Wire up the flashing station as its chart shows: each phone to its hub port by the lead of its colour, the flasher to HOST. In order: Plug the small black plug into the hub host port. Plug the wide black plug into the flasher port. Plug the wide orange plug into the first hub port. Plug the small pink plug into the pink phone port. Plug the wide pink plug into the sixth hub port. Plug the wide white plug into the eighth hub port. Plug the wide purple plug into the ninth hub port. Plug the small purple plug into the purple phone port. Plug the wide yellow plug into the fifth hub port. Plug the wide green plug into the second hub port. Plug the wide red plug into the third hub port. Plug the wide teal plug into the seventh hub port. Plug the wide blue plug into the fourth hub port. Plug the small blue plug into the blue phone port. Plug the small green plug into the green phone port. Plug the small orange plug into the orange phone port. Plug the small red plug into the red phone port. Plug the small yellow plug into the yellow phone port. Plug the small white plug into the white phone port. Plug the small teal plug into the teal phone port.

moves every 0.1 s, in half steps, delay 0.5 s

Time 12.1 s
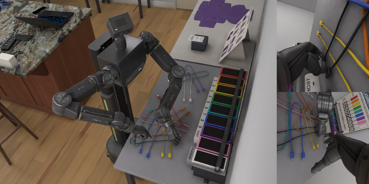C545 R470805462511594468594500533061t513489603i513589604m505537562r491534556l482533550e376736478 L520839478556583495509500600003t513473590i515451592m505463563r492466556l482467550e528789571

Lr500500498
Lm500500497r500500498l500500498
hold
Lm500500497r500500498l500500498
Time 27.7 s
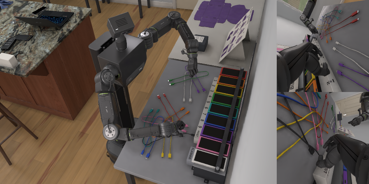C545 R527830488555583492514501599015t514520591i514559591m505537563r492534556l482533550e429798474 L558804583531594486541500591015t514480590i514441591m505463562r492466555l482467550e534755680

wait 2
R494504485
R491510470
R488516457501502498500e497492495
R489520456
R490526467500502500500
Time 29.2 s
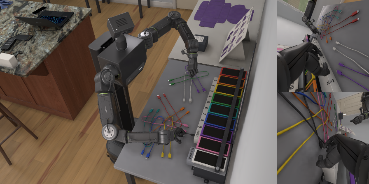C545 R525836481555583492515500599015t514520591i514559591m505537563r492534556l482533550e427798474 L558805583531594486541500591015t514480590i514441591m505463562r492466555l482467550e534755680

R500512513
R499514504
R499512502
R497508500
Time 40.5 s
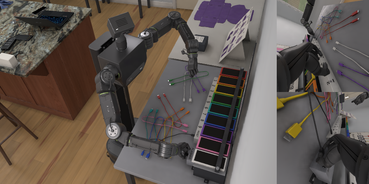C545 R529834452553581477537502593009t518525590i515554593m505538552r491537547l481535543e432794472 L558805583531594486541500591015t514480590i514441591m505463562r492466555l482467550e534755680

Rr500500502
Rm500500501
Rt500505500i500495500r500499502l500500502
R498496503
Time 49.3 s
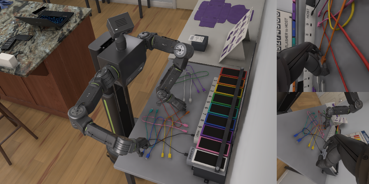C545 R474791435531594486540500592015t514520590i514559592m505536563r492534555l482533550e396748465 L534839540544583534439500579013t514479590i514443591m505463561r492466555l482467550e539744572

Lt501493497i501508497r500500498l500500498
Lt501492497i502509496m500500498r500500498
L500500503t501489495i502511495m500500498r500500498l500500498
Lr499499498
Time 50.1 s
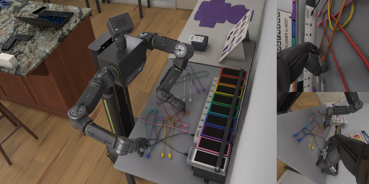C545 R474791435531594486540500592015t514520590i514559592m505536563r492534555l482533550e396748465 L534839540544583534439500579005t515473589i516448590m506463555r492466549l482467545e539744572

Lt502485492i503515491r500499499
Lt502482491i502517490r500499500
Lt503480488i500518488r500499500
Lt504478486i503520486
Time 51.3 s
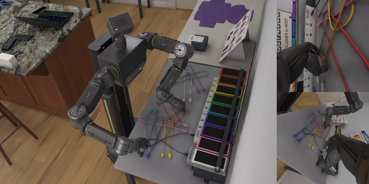C545 R474791435531594486540500592015t514520590i514559592m505536563r492534555l482533550e396748465 L534839540544583534439500579005t514473590i515449591m506462553r492464547l482465543e539743572

L464384462508544481500t502482489i503516489l500501500e470416512
L459378455509546476500t502480487i504518487m500501501e469422514
L457376448507548475500t503478485i505520485e466426517
L455376444505548474500t503476483i505522483e467428520
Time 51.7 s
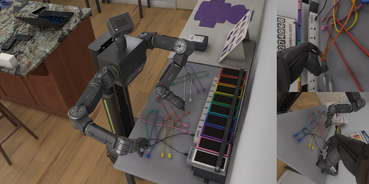C545 R474791435531594486540500592015t514520590i514559592m505536563r492534555l482533550e396748465 L533829539550581530449500586005t515473591i516449591m506462552r492464547l482464542e538733574

L450380440505548474500r500500501l501500501e470438519
L448384436503548474500
L446388430500548474500e473456515
L444392426498546473500e477468510
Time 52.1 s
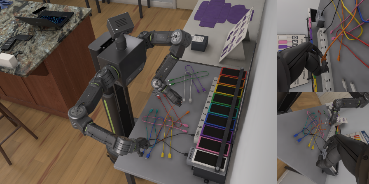C545 R473791435531594486540500592015t514520590i514559592m505536563r492534555l482533550e396748465 L527810531565574519472500596005t515473590i516449591m506462552r492463546l481465542e533719577

L444396423495544473500e486484504
L442400421493542474500e496498499
L445404424491540475500e502508494
L448406426491538475500e509518489
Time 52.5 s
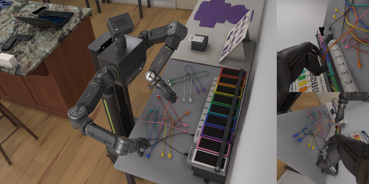C545 R474791435531594486540500592015t514520590i514559592m505536563r492534555l482533550e396748465 L520790520578563501499500600005t515473591i515449591m506462553r492463547l482465543e528709580

L455406431490534477500e511522486
L458408437490530477500e516534482
L463410440487524477500e512532479
L466410446487522477500e496518482
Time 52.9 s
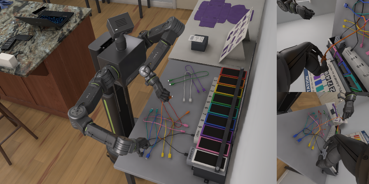C545 R473791435531594486540500592015t514520590i514559592m505536563r492534555l482533550e396749465 L510772506584550479524500597005t515473591i515449591m506462553r492463547l482465543e526707580

L470410448486520479500e483496486
L470412451486518479500
L472420458486516482500
L478434467490512484500
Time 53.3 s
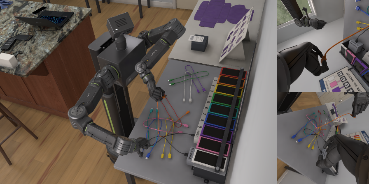C545 R474791435531594486540500592015t514520590i514559592m505536563r492534555l482533550e396748465 L502756494584538461542499591005t515473591i515449591m506462553r492463547l482465543e528711578

L486456479492508491500
hold
L498490499497502498500
hold
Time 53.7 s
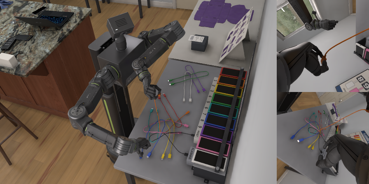C545 R474791435531594486540500592015t514520590i514559592m505536563r492534555l482533550e396748465 L497741484583524450551499586005t515473591i515449591m506462553r492463547l482465543e524710576

L499498504
hold
hold
hold
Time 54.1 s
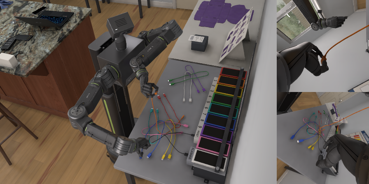C545 R474791435531594486540500592015t514520590i514559592m505536563r492534555l482533550e396748465 L495734480582518446555500583005t515473591i515449591m506462553r492463547l482465543e523709576

hold
hold
hold
hold
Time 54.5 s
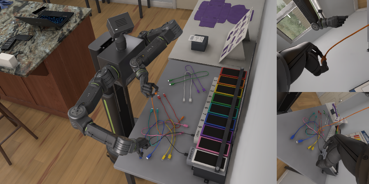C545 R474791435531594486540500592015t514520590i514559592m505536563r492534555l482533550e396748465 L495734480582517446555500583005t515473591i515449591m506462553r492463547l482465543e523709576

hold
hold
hold
hold
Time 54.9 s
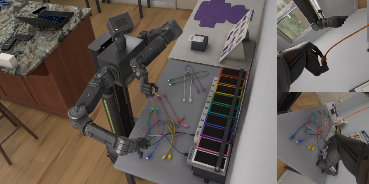C545 R474791435531594486540500592015t514520590i514559592m505536563r492534555l482533550e396748465 L495734480582517445555500583005t515473591i515449591m506462553r492463547l482465543e523709576

hold
hold
hold
hold
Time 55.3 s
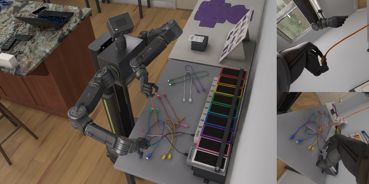C545 R474791435531594486540500592015t514520590i514559592m505536563r492534555l482533550e396748465 L495734480582517446555500583005t515473591i515449591m506462553r492463547l482465543e523709576

hold
hold
hold
hold
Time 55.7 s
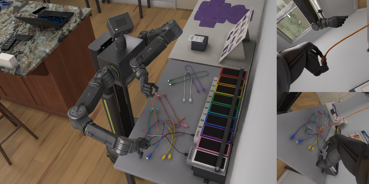C545 R474791435531594486540500592015t514520590i514559592m505536563r492534555l482533550e396748465 L495734480582517446555500583005t515473591i515449591m506462553r492463547l482465543e523709576

hold
hold
hold
hold
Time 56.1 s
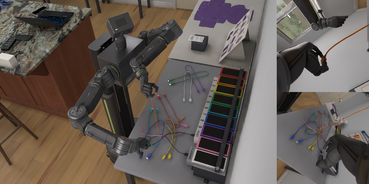C545 R474791435531594486540500592015t514520590i514559592m505536563r492534555l482533550e396748465 L495734480582517446555500583005t515473591i515449591m506462553r492463547l482465543e523709576

hold
L499496502500502500500t501476483i505522482
L493482492497506498500
L489466481495512493500
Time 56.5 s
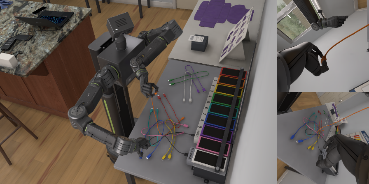C545 R474791435531594486540500592015t514520590i514559592m505536563r492534555l482533550e396748465 L495734480582517446555500583005t515473591i515449591m506462553r492463547l482465543e523709576

L482448468493520489500
L477434459490524487500t504479486i504521484
L475426455488528486500t505477484i505523481e485494496
L475420455486528486500e484494495
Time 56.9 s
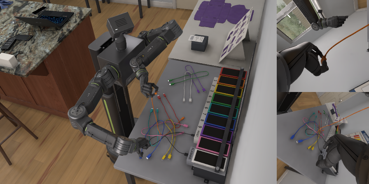C545 R474791435531594486540500592015t514520590i514559592m505536563r492534555l482533550e396748465 L495734480582517445556500583005t514473591i515449591m506462553r492463547l482465543e523709576

L475416457486528486500e484494495
L477412461486526486500e485494493
L480410467484526488500e485494493
L482408471483524486500
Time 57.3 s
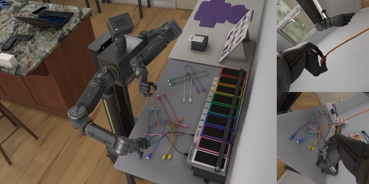C545 R474791435531594486540500592015t514520590i514559592m505536563r492534555l482533550e396748465 L492726473576510436564500577004t512472590i516449591m506462553r492463547l482465543e521708575

L484406475481522488500
L486406479483522489500
L489416481485518490500
L493428487486514492500
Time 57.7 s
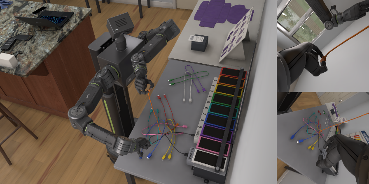C545 R474791435531594486540500592015t514520590i514559592m505536563r492534555l482533550e396748465 L488712465566499425575500566004t512472590i516449591m506462553r492463547l482465543e518706575

L495454493492510494500
L497476500495506496500
hold
L499496504
